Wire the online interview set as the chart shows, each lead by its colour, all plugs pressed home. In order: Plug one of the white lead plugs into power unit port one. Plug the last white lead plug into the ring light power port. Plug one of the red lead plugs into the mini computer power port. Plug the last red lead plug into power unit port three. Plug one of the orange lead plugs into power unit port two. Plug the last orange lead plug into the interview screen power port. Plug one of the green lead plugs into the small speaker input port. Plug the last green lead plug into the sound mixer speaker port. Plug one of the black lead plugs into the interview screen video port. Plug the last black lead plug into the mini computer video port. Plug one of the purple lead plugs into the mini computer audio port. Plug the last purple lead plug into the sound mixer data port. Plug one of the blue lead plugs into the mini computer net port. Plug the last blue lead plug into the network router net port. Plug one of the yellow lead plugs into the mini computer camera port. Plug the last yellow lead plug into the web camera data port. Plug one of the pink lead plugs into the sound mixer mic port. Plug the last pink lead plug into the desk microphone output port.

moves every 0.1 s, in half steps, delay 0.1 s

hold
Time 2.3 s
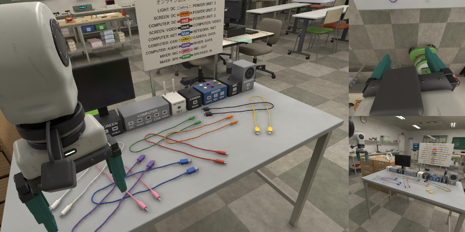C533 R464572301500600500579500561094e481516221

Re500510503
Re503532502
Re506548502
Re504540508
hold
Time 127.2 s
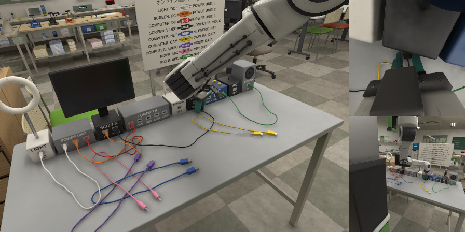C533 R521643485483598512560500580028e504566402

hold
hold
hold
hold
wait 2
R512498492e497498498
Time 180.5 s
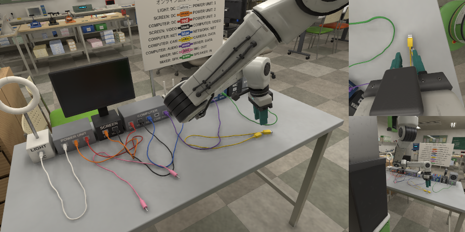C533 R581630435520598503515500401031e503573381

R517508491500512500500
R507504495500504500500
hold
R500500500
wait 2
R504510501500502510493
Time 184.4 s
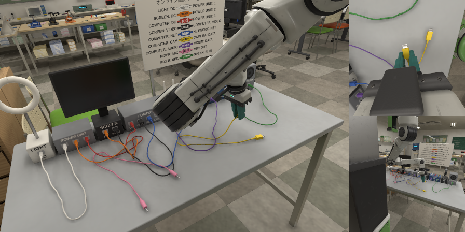C533 R554625439517598513561500421016e497568365

R379502521500438500500
R379500521500436500500
R380500522500436503500
R380500522500438503500
R380502520502438501500
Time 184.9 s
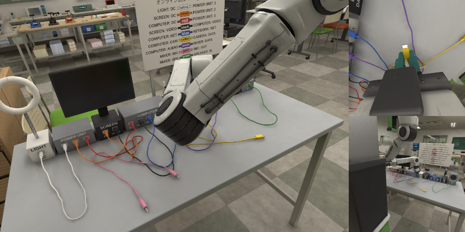C533 R523625445507598520595500467016e499568353

R380500520500438500500
R380500522500438500500
R382500524500438503500
R389502521500442503500
R400504520502448501500
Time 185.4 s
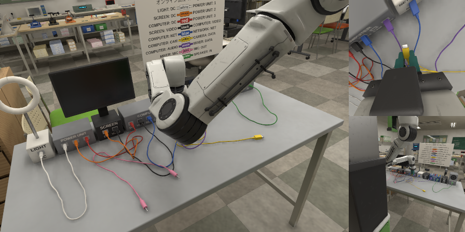C533 R491625450496598521597500523016e500570355

R421516522502462501500
R443530524500474503500
R467536522
R485534519
R493526515
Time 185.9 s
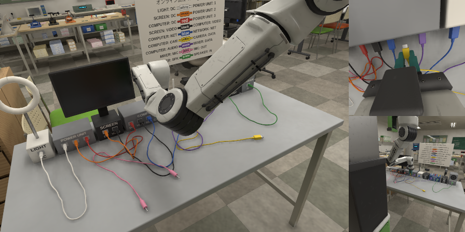C533 R475632456490598519588500548016e500570363

R496518512500500500500
R498508506
hold
hold
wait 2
R502498504
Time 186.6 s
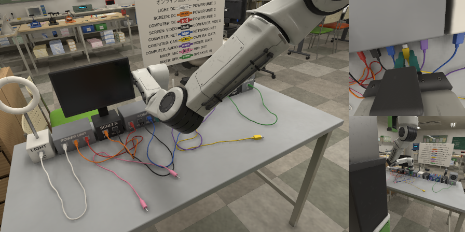C533 R474635458490598519588500548016e500571366

R503498510
R503500512
R500500510
R495498509
R495498509
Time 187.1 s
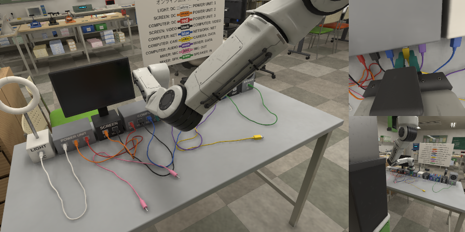C533 R474635460490598519588500548016e500571368

R494498511502500501500
R493498512
R493498515
R493498515e491492511
R492498517
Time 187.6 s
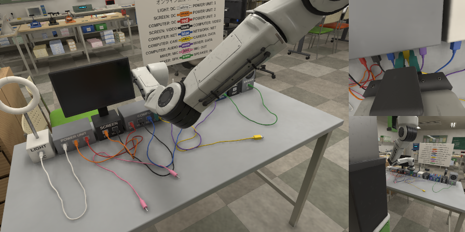C533 R473635461490598518588500548016e499570371

hold
hold
R497498508
R498498506
hold
hold
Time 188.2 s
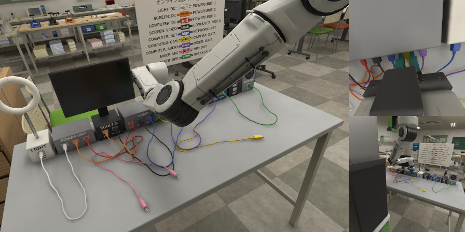C533 R473635462490598518588500548016e498569371

R500498503503500502510
R502498501503500502512
hold
hold
hold
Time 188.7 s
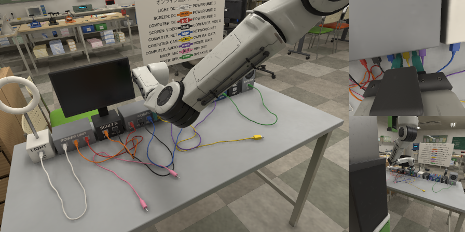C533 R473635462489598519588501548028e498569371

R501498498
R505482494
R513466487501504498500
R537458476501520498503
R565462463498538499500
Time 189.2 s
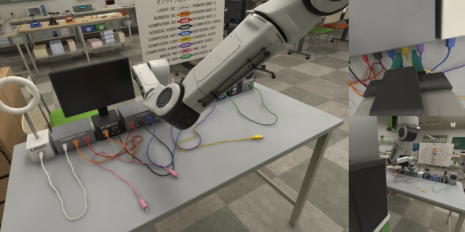C533 R475630460490598520589500545028e498569368

R592472455498552499500e503498444
R603482454498560499500
R612492456498566499500
R616498459498566499500
R618502461498566499500
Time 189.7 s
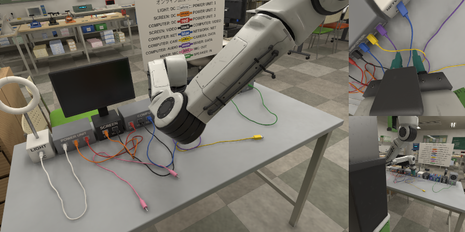C533 R500625449500598522600500497031e500569354

R617504462498566499500
R618506464498566499500
R618506464498566499500
R618506464498564499500
R617506465500564500500
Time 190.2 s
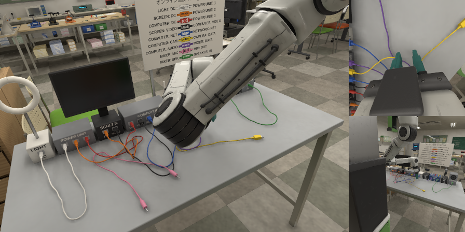C533 R531626439512598517581500441031e499567350

R617504465500566500500
R615504464498566499500
R611510466498562499500
R604516468498558499500
R585520473500548500500
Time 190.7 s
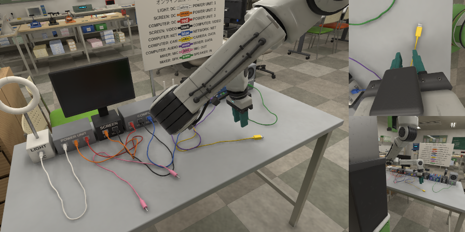C533 R561628430519598507535500406031e497567360

R563518481501536498500
R539514490501524498500
R522508495498514499500
R510504497
hold
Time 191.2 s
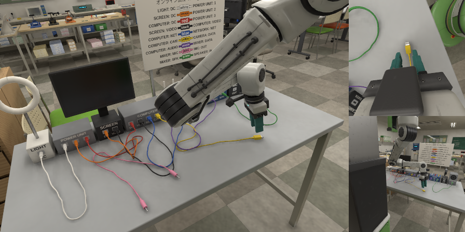C533 R573632427521598502511500401031e498569371

hold
hold
R497514498500500500495
R497528495
R497538495
R498540496e509510489
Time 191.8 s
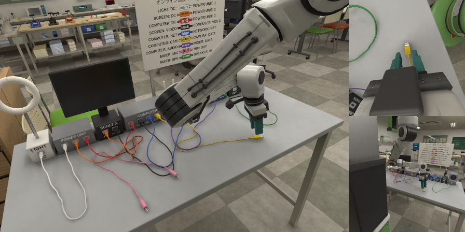C533 R573635426521598502511500401031e499569370

R497536498
R498528499
R500514500
hold
hold
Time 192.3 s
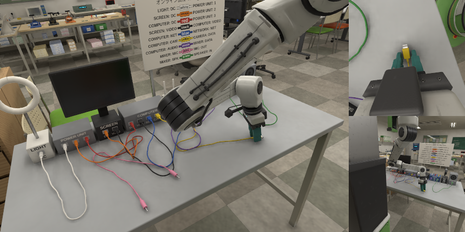C533 R572643426521598502511500401026e500571369

R498500499502500501474
hold
R500500500500500500500
hold
hold
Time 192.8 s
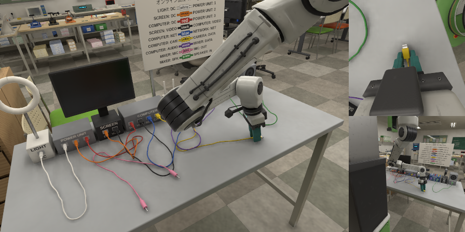C533 R572643425521598502511500401022e500571369

hold
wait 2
R500480500
R498460503500496500500
R486442514500480500500
R472434529500462500500
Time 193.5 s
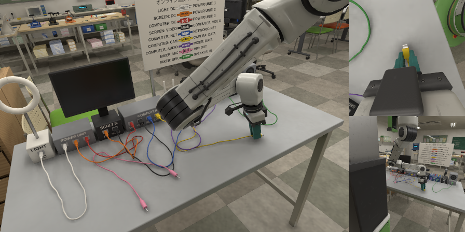C533 R572639426521598503512500401016e499570369

R462440541500446500500e511510473
R456456549500438500500e521520473
R448470556500436500500e525524481
R446482559500436500500
R443490562500434500500
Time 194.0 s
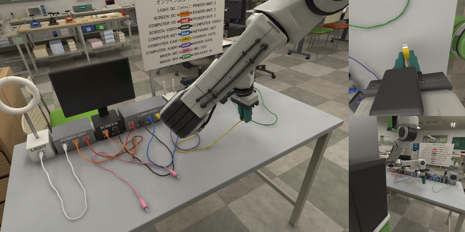C533 R562626437518598512556500417016e502573363

R440496562502434501500
R440500562502436501500
R442502564502436501500
R441502565502436501500
R441500565502434501500
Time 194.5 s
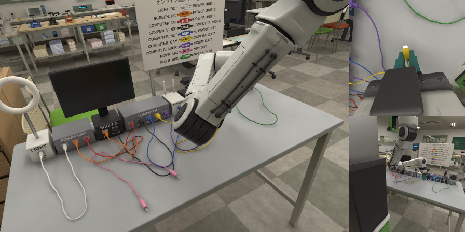C533 R546625453508598520593500463016e510580366

R442500564502434501500
R442500564502436501500
R442502564502436501500
R443504562502440501500
R450516557502450501500
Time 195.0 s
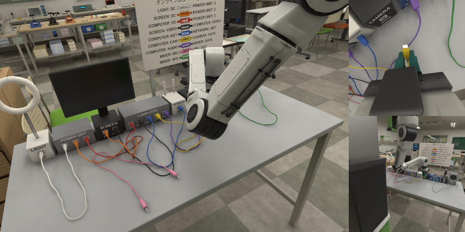C533 R531625470496598521598500521016e518585377

R459526552502464501500
R473534540502480501500
R485534526
R489528517
R496518512
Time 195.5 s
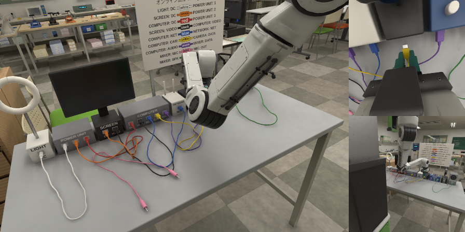C533 R521632481490598519588500548016e519584388

R498508506
hold
hold
hold
R502500501
R502500504
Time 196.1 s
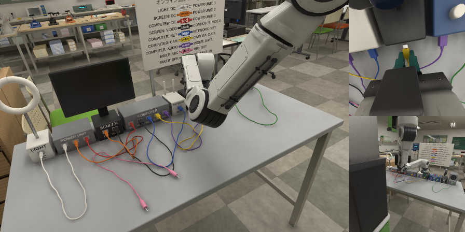C533 R520635483490598519588500548016e520584388

R503500510
R501498511
R498498512
R495498509
R495500509
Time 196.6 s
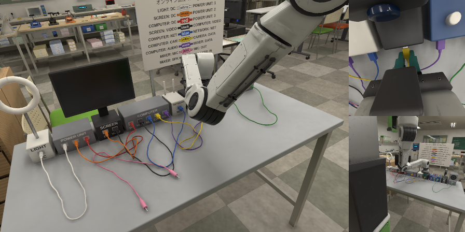C533 R520635485490598519588500548016e519583391

R494498511
R493498512502500501500
R493500515
R492500517
R492500517
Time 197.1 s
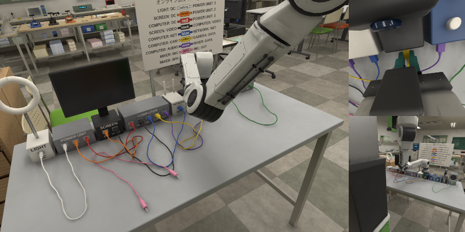C533 R520635487490598518588501548016e518582393

hold
hold
R497500508
R498500506
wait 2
R500500503503500502510
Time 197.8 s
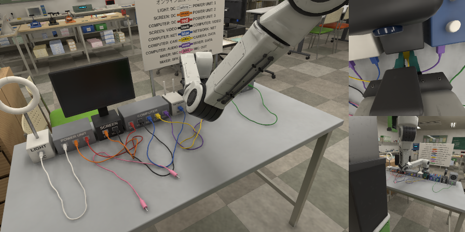C533 R519635487490598518588500548016e518582394

R500500500503500502512
hold
hold
hold
R501496498
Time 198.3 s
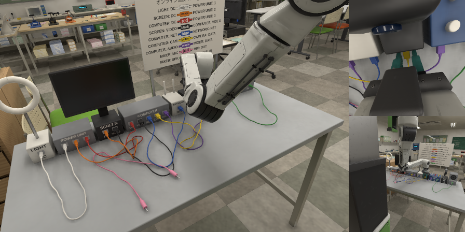C533 R519635487489597519588501548028e519582393

R503482492501502498500
R504466485501506498500e487496487
R501460463498522499500
R498462442498540499497
R493472425500552500500
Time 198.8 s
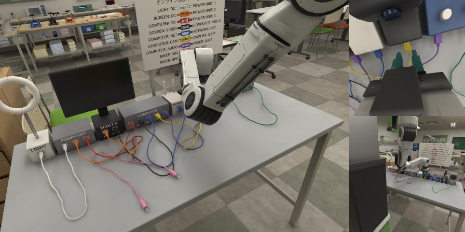C533 R520629484491597520591500541028e516582389

R489482420500560500500
R485492419497564500500e472488419
R482496419497564500500
R481498418498564499500
R478498419498564499500
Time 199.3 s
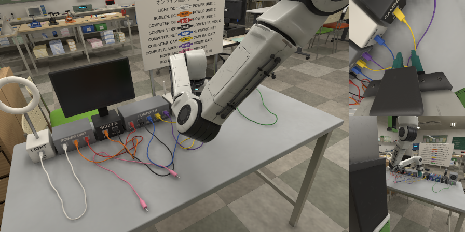C533 R516625461503597522599501484025e511581368

R472500419498564499500
R472502419498566499500
R472504419498566499500
R474504420497564500500
R472504422497562500500
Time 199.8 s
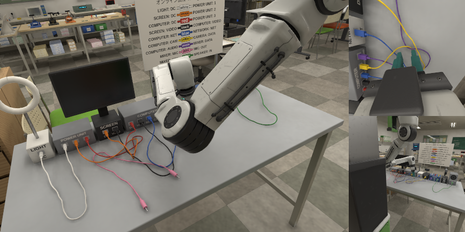C533 R509625440515598516573500432025e504572349

R472504422500564500500
R471504421500564500500
R471502421500564500500
R471502421498564499500
R474502420498564499500
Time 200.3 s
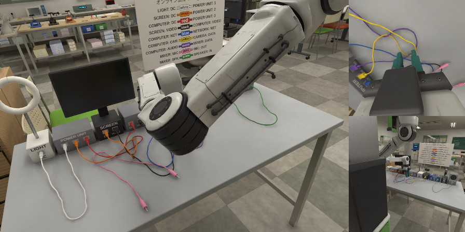C533 R502626420520598506524501403025e498560336

R474504420500564500500
R472504422500564500500
R472504422500564500500
R474506423500562500500
R474512426500560500500
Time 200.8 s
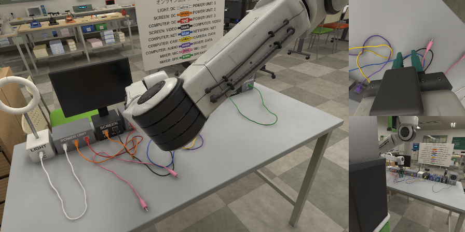C533 R495627399520598493466500406025e496548325

R475516432500558500500
R479516445500548500500
R487514459499536502500
R493512474499524502500
R496506486500514500500
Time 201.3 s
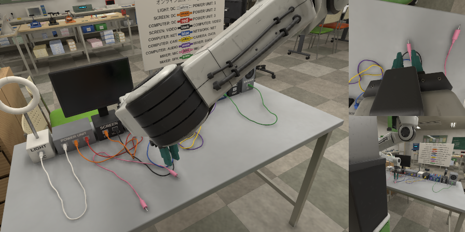C533 R490631384515598485430500428025e496540319

R497502495
hold
hold
hold
R504510498507498508495
R507524495514498514500
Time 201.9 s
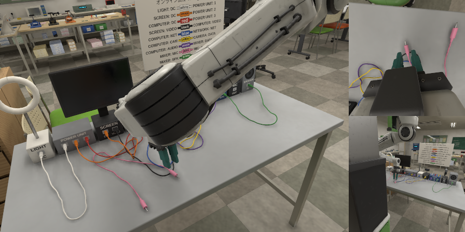C533 R489632383514598485428500431025e496540318

R507532491519498518500
R507536491519498518500
R505534494514498514500
R503532500
R496524505
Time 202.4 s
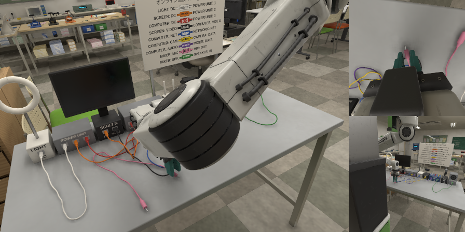C533 R491639381502600498429500430020e505544309

R491516508497500498500
R492506507489500488500
R493500505481500482500
R496500505481500482500
R498500503484500485490
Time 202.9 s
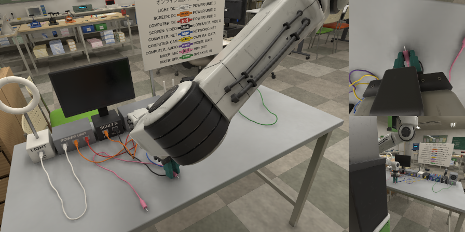C533 R489643382507599492429500430020e501545316

R499502502492500491490
R499504502498500496490
hold
R502504504501502498494
R502504504500500500494
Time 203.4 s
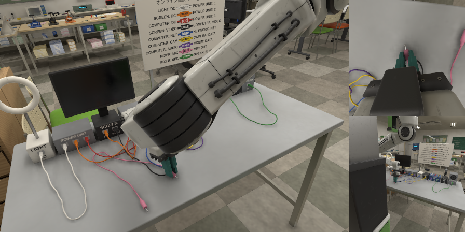C533 R489643382514598485429500429012e497545321

R503504502500500500494
hold
hold
hold
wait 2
R505484504
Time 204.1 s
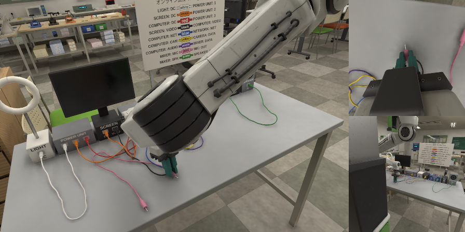C533 R489643382514598485429499430012e497545321

R508466509501496498500
R522452520501480498500
R541448538500462500500
R559454554500448500500
R569464565498440499500
